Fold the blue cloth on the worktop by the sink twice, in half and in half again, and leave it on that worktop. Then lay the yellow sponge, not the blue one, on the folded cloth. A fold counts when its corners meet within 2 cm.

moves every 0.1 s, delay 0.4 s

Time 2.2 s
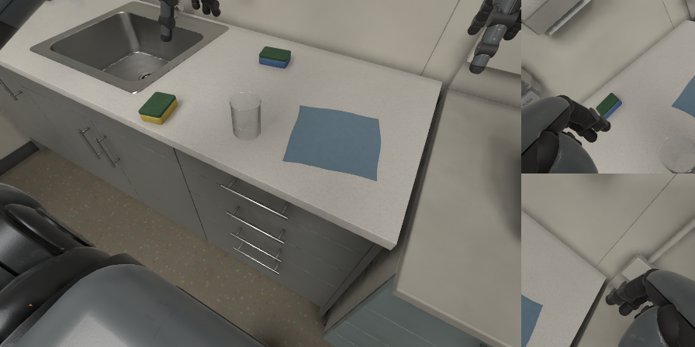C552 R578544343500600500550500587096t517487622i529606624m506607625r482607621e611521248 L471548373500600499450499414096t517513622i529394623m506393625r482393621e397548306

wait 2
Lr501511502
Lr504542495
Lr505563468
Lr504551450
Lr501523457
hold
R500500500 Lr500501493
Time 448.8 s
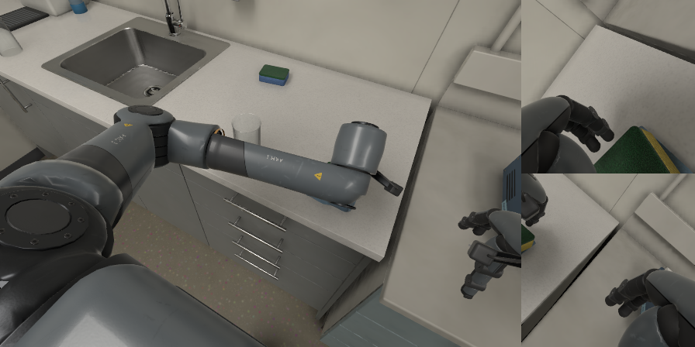C552 R583601288500600500547500588096t517489623i529604624m506605625r487541567e616508202 L549621347482598510444498417072t517498624i528409625m506409625r487460567e452575332

L464476503498517499500e450472492
L463476502498517499500
L465477502498515499500
L470480502498513499500
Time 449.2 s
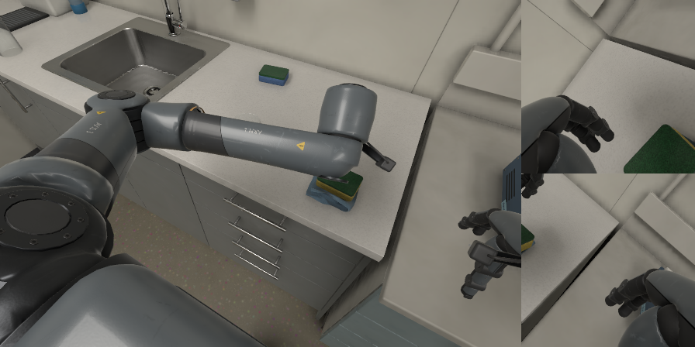C552 R583601288500600500547500588096t517489623i529604624m506605625r487541567e616508202 L540607348485598511433498426072t517498624i528409625m506409625r487460567e438567332

L477485502498510499500
L487492501499506499500
hold
hold
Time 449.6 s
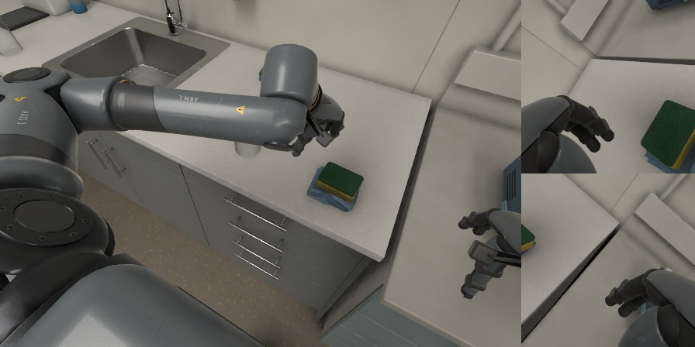C552 R583600288500600500547500588096t517489623i529604624m506605625r487541567e616508202 L525596349490599512417498444072t517498624i528409625m506409625r487460567e417553325

hold
hold
hold
hold
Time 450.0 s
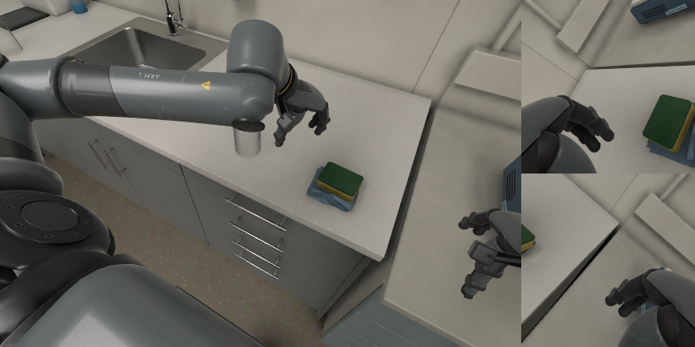C552 R583600288500600500547500588096t517489623i529604624m506605625r487541567e616508202 L520593350492599511413499451072t517498624i528409625m506409625r487460567e413549322

hold
hold
hold
hold
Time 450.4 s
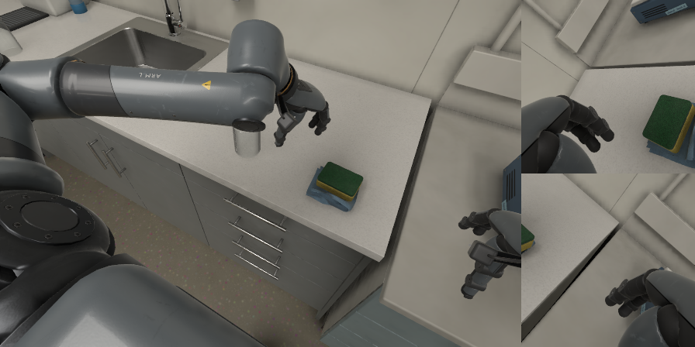C552 R583600288500600500547500588096t517489623i529604624m506605625r487541567e616508202 L520593350492599511413498451072t517498624i528409625m506409625r487460567e413549322

hold
hold
hold
hold
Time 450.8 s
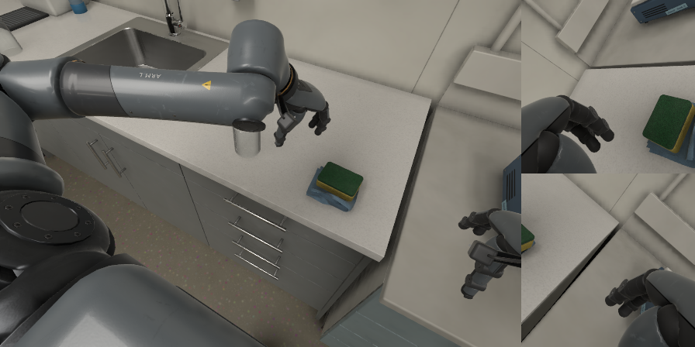C552 R583600288500600500547500588096t517489623i529604624m506605625r487541567e616508202 L520593350492599511413498451072t517498624i528409625m506409625r487460567e413549322

hold
hold
hold
hold
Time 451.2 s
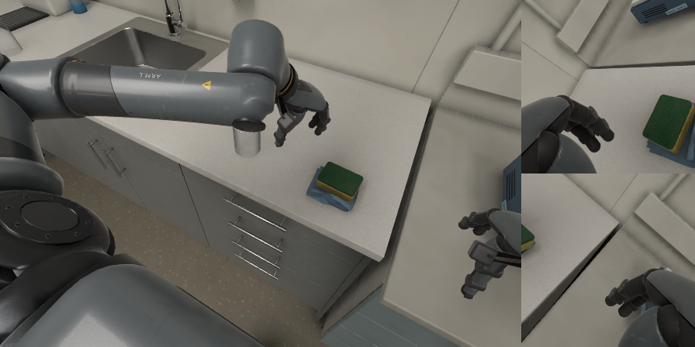C552 R583600288500600500547500588096t517489623i529604624m506605625r487541567e616508202 L520593350492599511413498451072t517498624i528409625m506409625r487460567e413549322

done
